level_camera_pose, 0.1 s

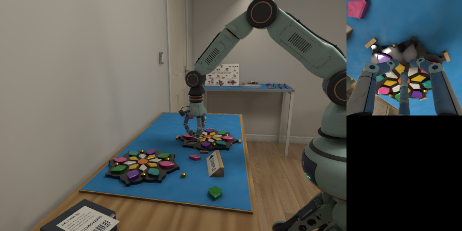R 95 364 1004, 0 100 0, -21 0 98, 28, tips 0 -22 146, 19 11 146, -19 11 146. Base. Camera 433, -1 26 96, 100 3 0
R524591501500600500479500598028t500500500i500500500m500500500 B500500500

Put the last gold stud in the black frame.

R520591487500600500467500594022t500503499i496498498m504498498
